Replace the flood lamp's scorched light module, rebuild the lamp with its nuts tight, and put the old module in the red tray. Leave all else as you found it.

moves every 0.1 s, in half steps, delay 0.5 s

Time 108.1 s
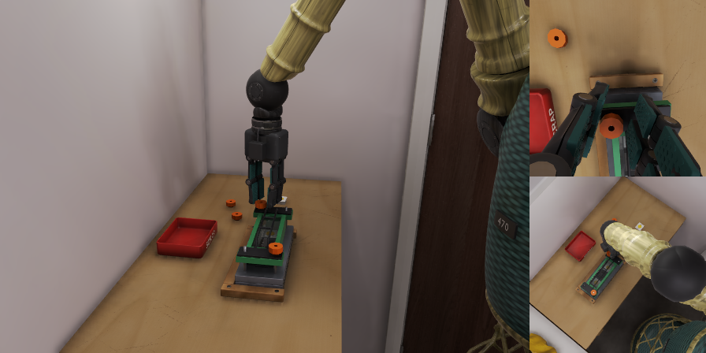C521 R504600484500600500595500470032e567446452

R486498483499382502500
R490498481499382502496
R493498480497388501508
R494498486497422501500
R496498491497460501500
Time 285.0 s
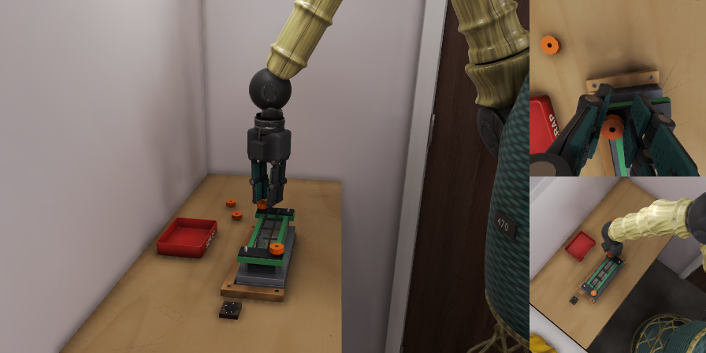C521 R506600484500600500588500452033e571441483

R484498487502380501500
R487500486500382500500
R492502482500382500500e489548592
R494500481499388502500e490548586
R496498486499424502500e492534557
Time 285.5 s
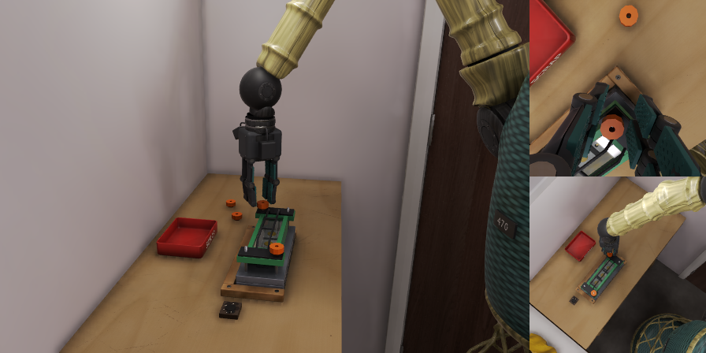C521 R501600484500600499588500547032e570446504

R499500493500468500491e497514523
R503500504500534500500
R503498511500590500500e511460438
R508498518500616500497e512452418
R511498517500620500500e511454408
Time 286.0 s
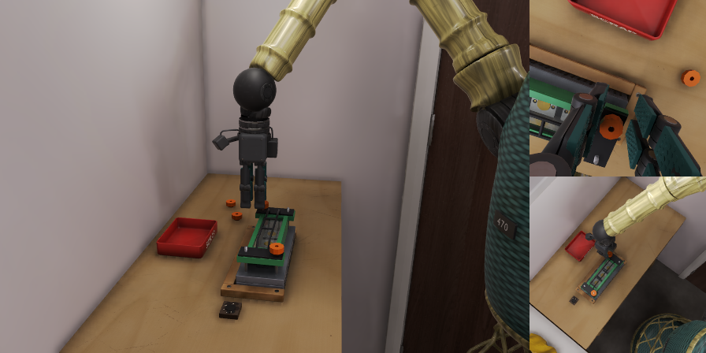C521 R498600480500600499498501600032e568458532

R515498515501622498500
R517498511499622497500
R520498506501618498500e509468398
R521498502501618498500
R522498498501618498500
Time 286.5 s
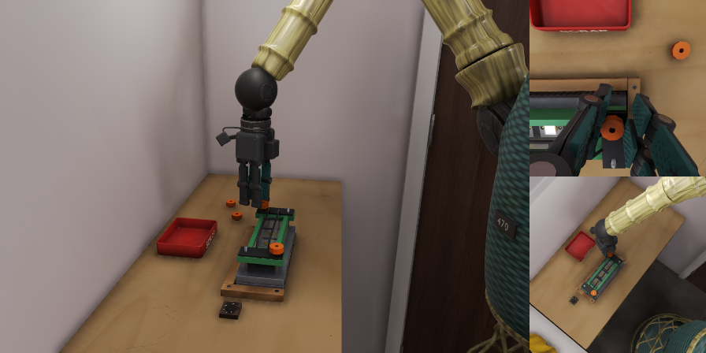C521 R499600483499600499556501583025e569453522

R519498494501610498500e504484400
R512498495501578498500e502492433
R505498498501532498508
R495498502500466500500
R486498506500410500500
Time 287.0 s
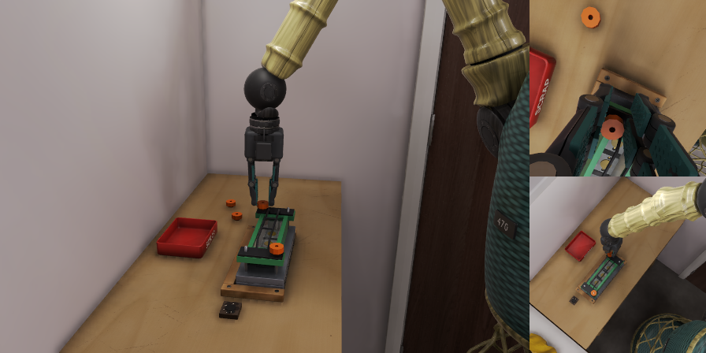C521 R504600485500600499599500485024e571443496

R481500506500384500500e494516599
R478500502502380501500e493522605
R480500494502382501500e493526603
R482498491502382501500e493532598
R484498487500380500500e491538597
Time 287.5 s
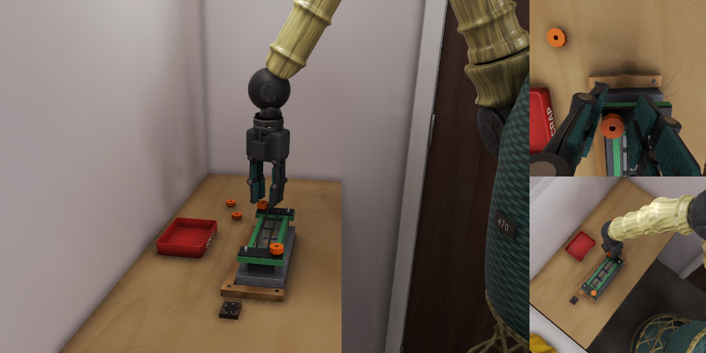C521 R505600484500600499592500461032e571442484

R488500484500380500500e489544596
R492502482500382500500e488548591
R494500481502390501500e488548582
R497498485501424503500e493534555
R499500493499468502491e497514523
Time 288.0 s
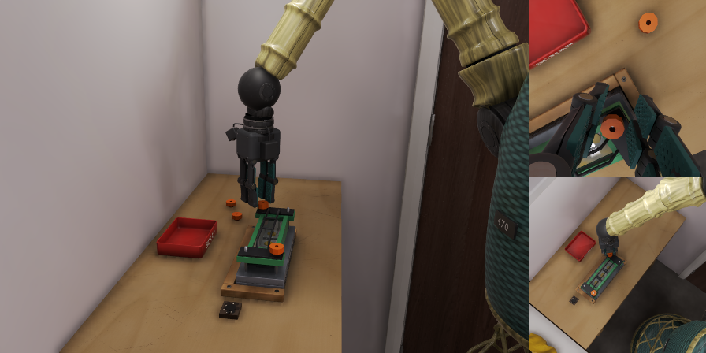C521 R500600483500600500568500574032e570450516

R503500504498534499500
R504498514498590499500
R507498517500616500500e513452416
R512498516501620498500
R516498513501618498497
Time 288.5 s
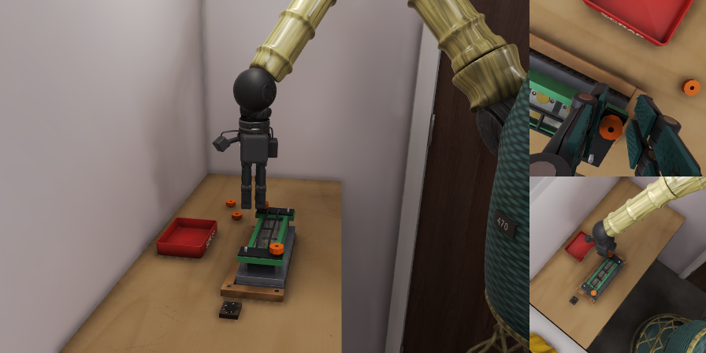C521 R498600480499600500496500600032e568459532

R517498511501620498500e509462398
R520498506501618498500e507470402
R521498502501618498500e507474397
R522498498501620498500
R519498494501612498500
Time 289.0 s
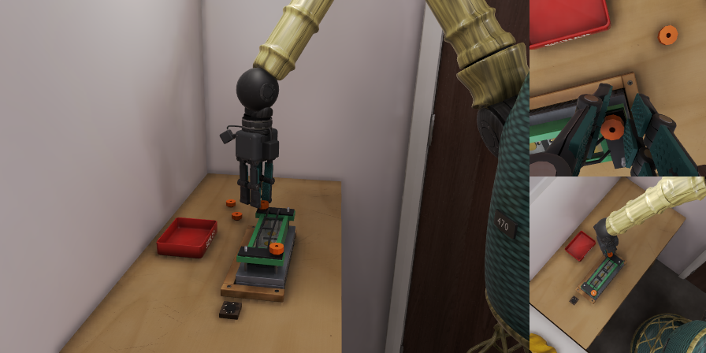C521 R500600484500600499581501559025e570448512

R512498495501578498500
R506498497500540500500
R503498499500514500500
hold
hold
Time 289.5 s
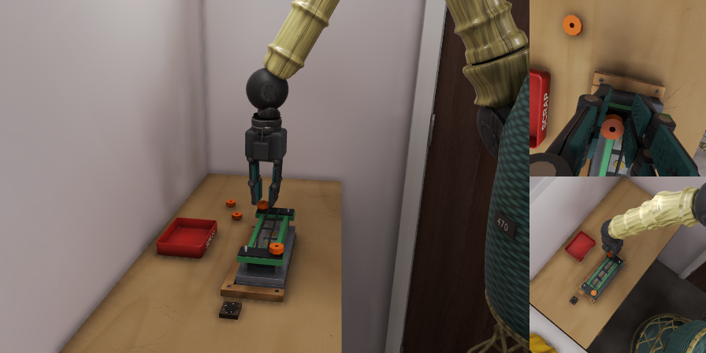C521 R505600484500600499589500455024e571442485

R494498503500450500508e499504552
R485498508500400500500
R480498507500380500500e495516606
R479500500500380500500e493522605
R480500491500382500500e493528603
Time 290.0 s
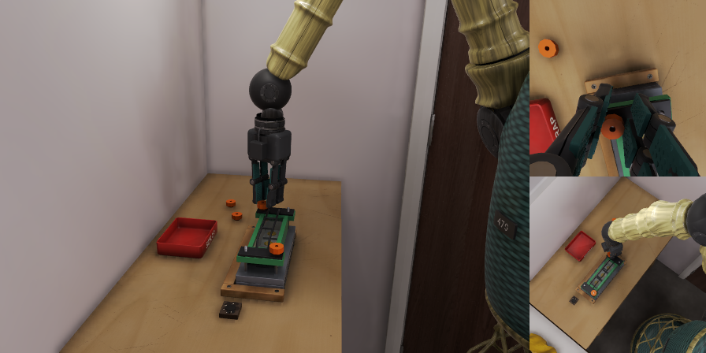C521 R506600484500600500580500440024e571441480

R481498490502382501500e492532600
R483498489501382503500
R488500484499380502500
R493502480500382500500e489548592
R494500481502390501500e490550583
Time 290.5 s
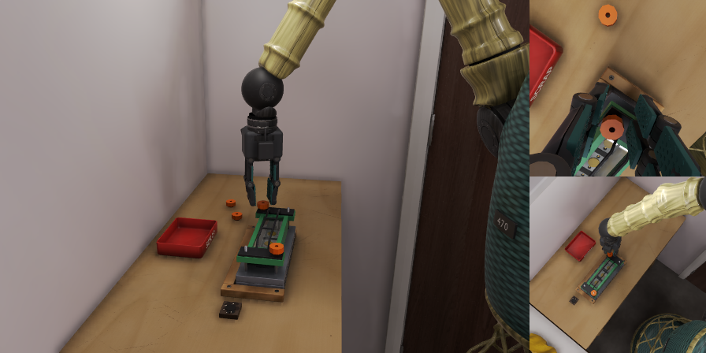C521 R502600485501600499596500527032e571444500

R496498486502424501500
R499498493500468500491
R503500504498534499500
R504500514498590499500e509462441
R508500518500616500497e510452417
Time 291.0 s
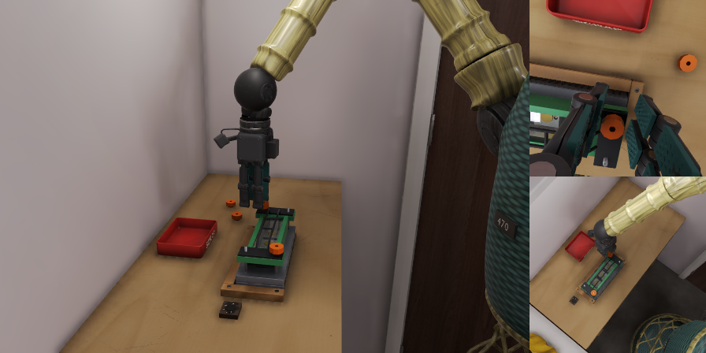C521 R498600480500600500509500600032e568458530

R512500516500622500500e510452405
R516500513501622498500e510454396
R518500509501622498500e508460396
R520500506501622498500
R521500502501620498500
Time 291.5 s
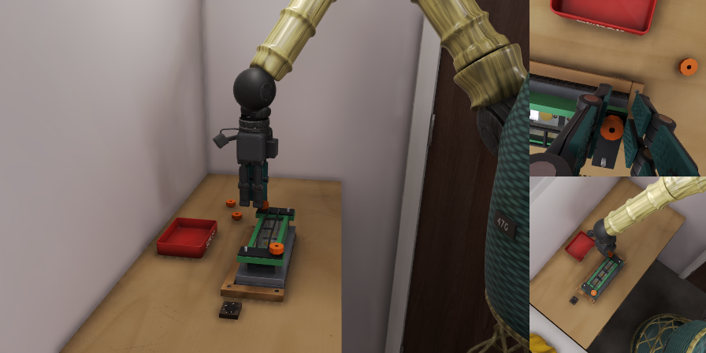C521 R498600482500600499535501594025e568456527

R522500498501620498500
R519500494501612498500e504486404
R512500495501578498500e503492436
R505500498501530498508e501498473
R495500502501466498500
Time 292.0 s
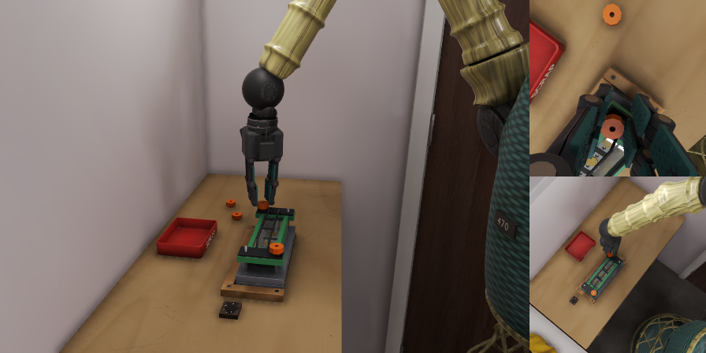C521 R503600485500600499600500497024e571443496

R486500506500410500500
R481500506500384500500
R480500503500382500500e493522603
R480498494502380501500e493528605
R481498490502380501500e493534603
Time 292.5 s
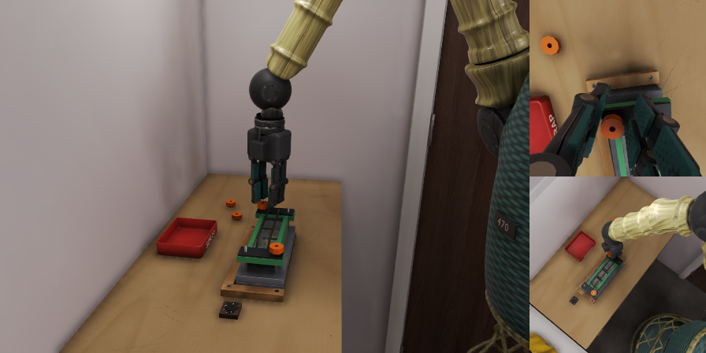C521 R506600484500600500588500452032e571442485

R483498486502380501500e491540597
R486500483500382500500e489544596
R492500482500384500500e488548591
R494500481500388500500e490548583
R498500487499422502500e493534555
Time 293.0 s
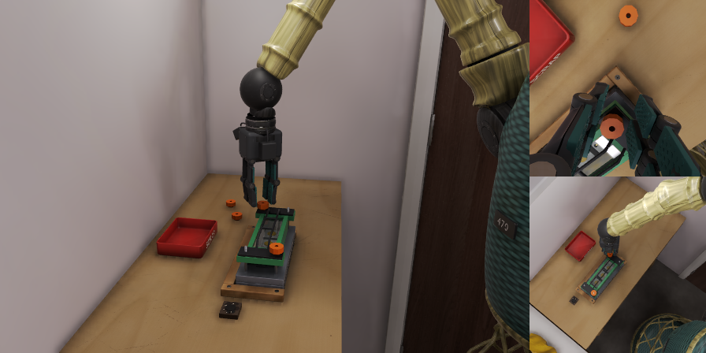C521 R501600484500600500582500557032e570448511

R499500493499468502491e497514523
R501498503500534500500
R504500514500590500500e509462437
R508500518500616500497e513452416
R512500516498620499500e512452406
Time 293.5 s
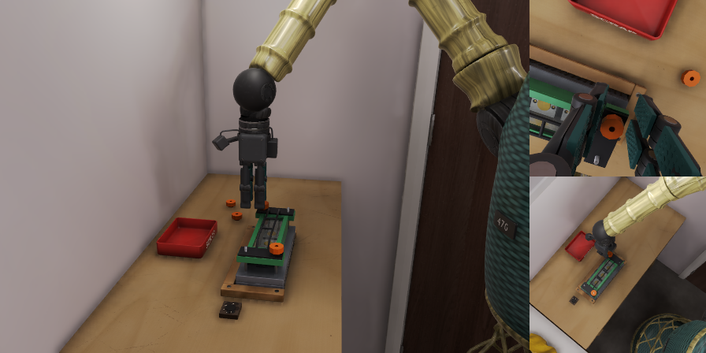C521 R498600480500600500498500600032e568460533

R516500513499620497500e510454401
R518500509501620498500e507460397
R520498506501620498500e508466393
R521498502501620498500e507472395
R522498498501618498500
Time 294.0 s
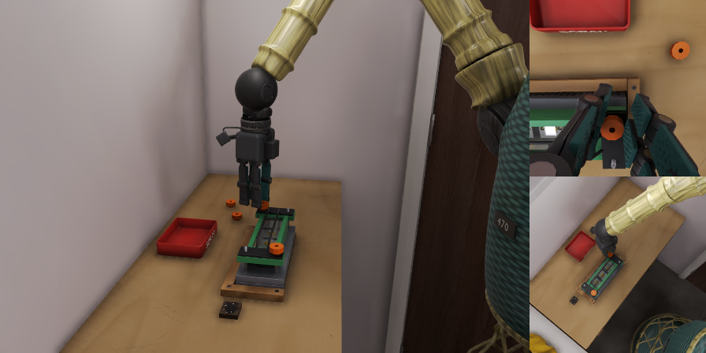C521 R499600483499600499565501576025e570451519

R519498494501612498500
R512498495501578498500
R505498498501530498508
R496498503501464498500e499504536
R486498506501410498500
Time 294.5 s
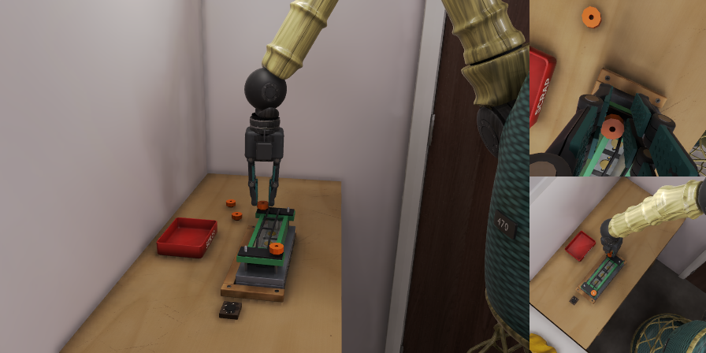C521 R504600485499600499599501485024e571444498

R481500506500386500500
R478502502500380500500e493524603
R480500494500382500500e492530604
R481498490502382501500e491534602
R484498487501380503500
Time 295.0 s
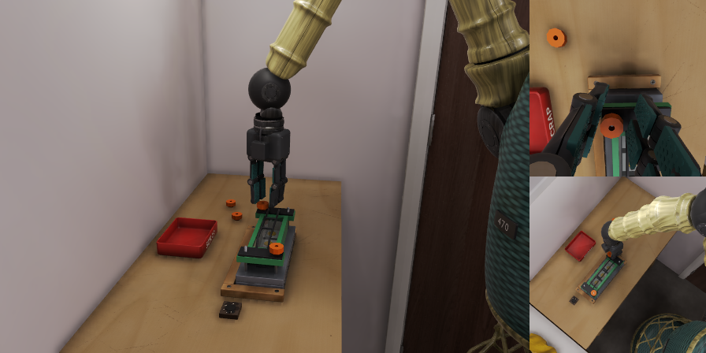C521 R505600484500600500592500461032e572442485

R486500483500380500500
R492500482500384500500e488550589
R494500481500390500500e490550583
R499500486499422502500e492538557
R499500493499468502491e497516523
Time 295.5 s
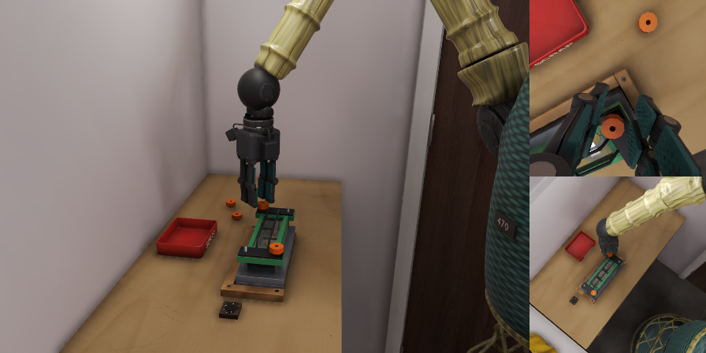C521 R500600484500600500575500566032e570448512

R501500503500534500500
R504500514500590500500e509460437
R508500518500616500497e512450418
R511500517501622498500e512452406
R516498513501620498500e511454399
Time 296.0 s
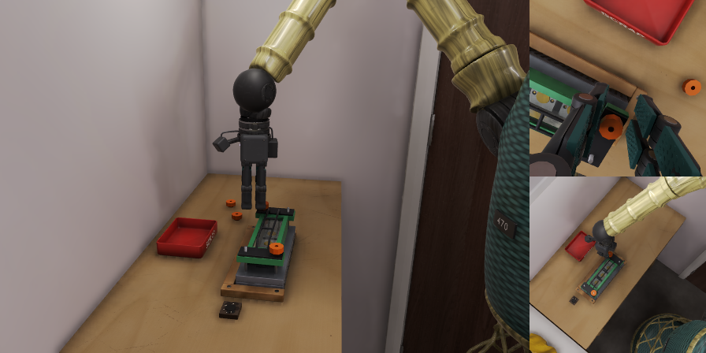C521 R498600480500600499495501600031e567460534

R518498509501620498500
R520498506501620498500
R521498502501620498500e506472396
R522498498501618498500
R520498497499610497500
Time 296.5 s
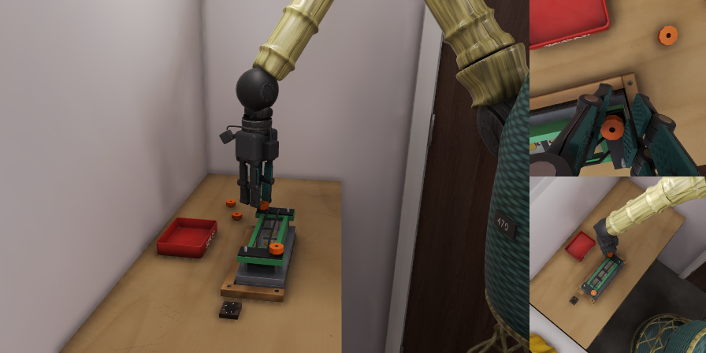C521 R500601484500600499573501568025e569451519

R511498497501570498500
R505498498
R502498501500504500500
hold
R500500500
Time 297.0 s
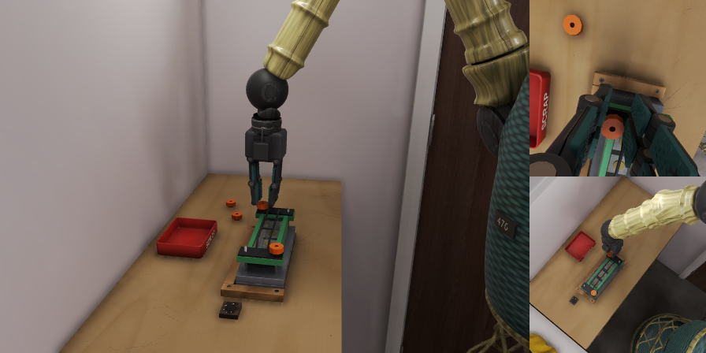C521 R505601484500600499590500456024e571442487

hold
hold
hold
R502498501500504500508
R500498500500500500500
R495500502500460500500
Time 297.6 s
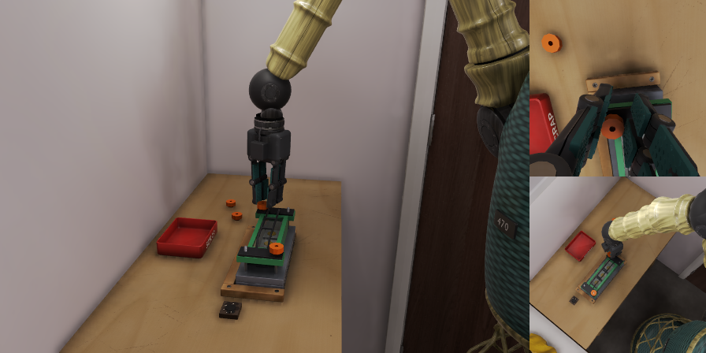C521 R506600484500600499584500446024e571442484

R486500504500416500500
R482500504502390501500e494516592
R478500502502382501500e494522601
R480500494502380501500e493530603
R482500491500382500500
R484498487500384500500
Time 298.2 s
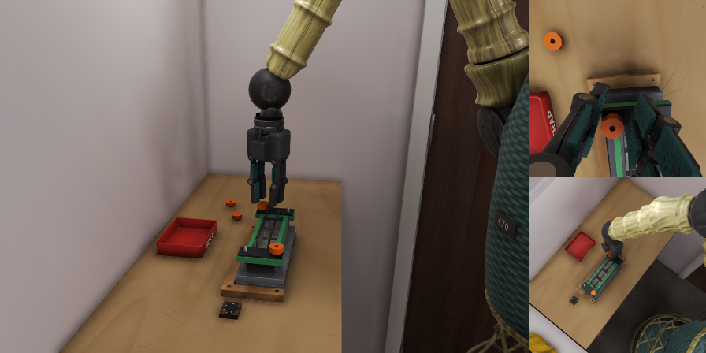C521 R506600484500600499589500455032e571442486

R487500486502382501500e489544592
R492500482502382501500e489550592
R493500480500388500500e489550585
R496500486500422500500e491534554
R499500493500468500484
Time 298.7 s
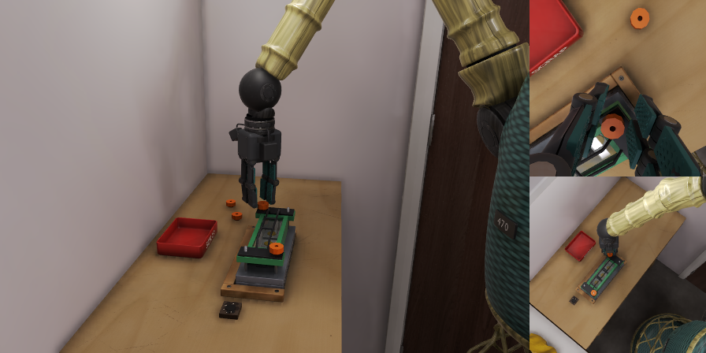C521 R500600484500600500582500557032e570448512

R504498502499534502500
R505498512500590500500e512460440
R509498516498616499500e511452420
R512498516498622499500e512450409
R516498513501624498500e511454399
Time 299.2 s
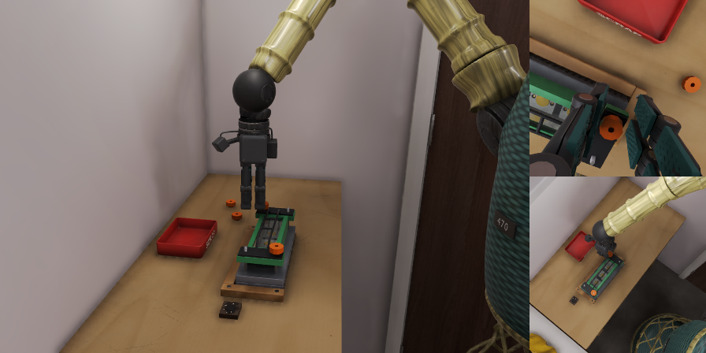C521 R498601480500600500498500600032e567460533

R519498510501622498500e510460396
R520498504501620498500e507464395
R521498500501620498490e505470394
R521498495499622497500
R518498492499616497500
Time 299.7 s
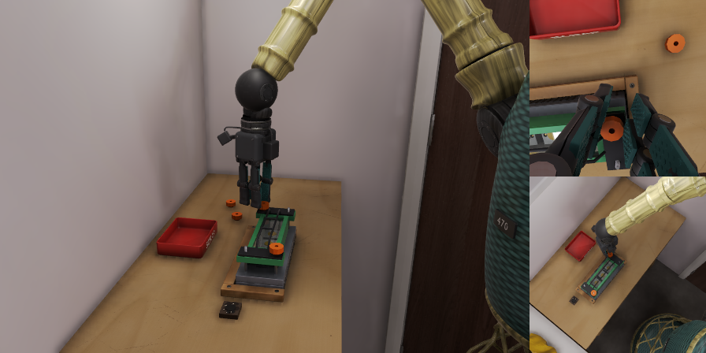C521 R500601484500600499573501569024e570449514

R513498493499580497500
R505498496500532500510
R494498499500468500509e501504532
R485498503500412500500
R481500506500386500500
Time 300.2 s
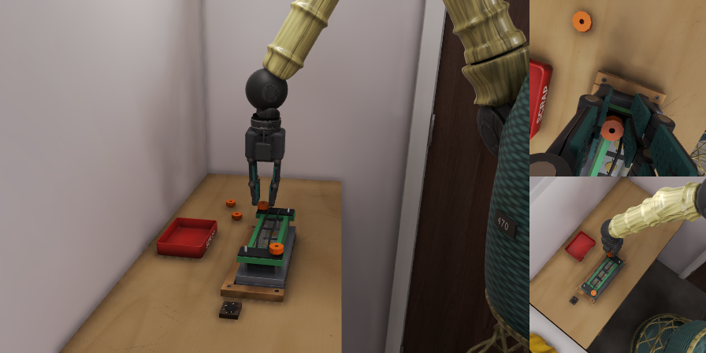C521 R505601485500600499597500476024e571443492

R478500502500380500500e493524605
R480500494500380500500e492530607
R482500491500380500500e490536604
R483500489502382501500e490540599
R485500485501382503500
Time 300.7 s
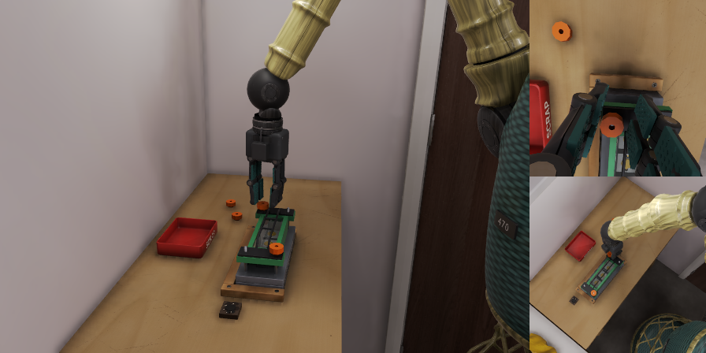C521 R505600484500600500596500471033e571442490

R492500482500382500500
R494498481500388500500e489548580
R497500485500424500500e492536557
R499500493500470500484
R503500504500534500500
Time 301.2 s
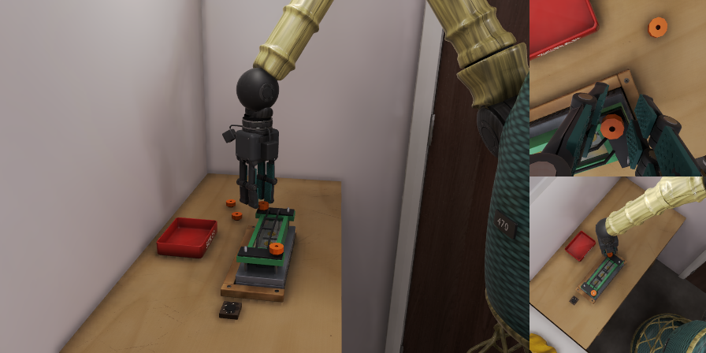C521 R500600483500600500567500574033e569451518

R504498514500590500500e512458440
R509498516500616500500e513450421
R512500516500622500500
R516500513500622500500
R519500510500622500500e511458399
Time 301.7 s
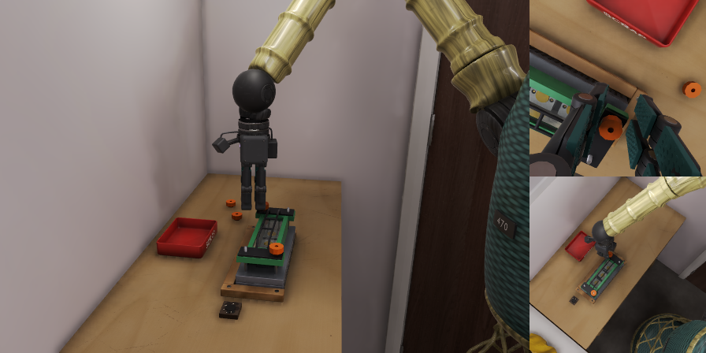C521 R498601480500600500495500600028e567461534

R520498504501620498500e508466400
R522498501499620497500e507472395
R521498495499622497500e506476392
R518498492501612498500e504484400
R511498492501572498500
